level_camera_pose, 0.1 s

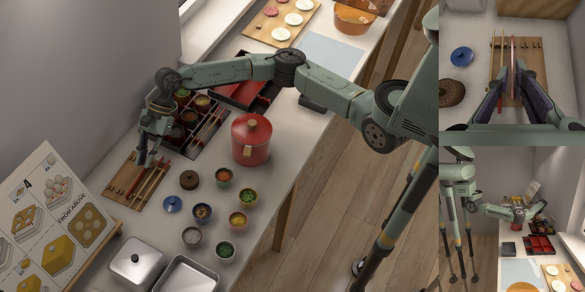R -212 1184 861, -30 72 -63, -90 1 43, 13. Base. Camera 1247, 0 79 61, 100 -1 0
R447796465470572437410501543013 B500500500

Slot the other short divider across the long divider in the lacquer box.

R446800465470572437410500543013
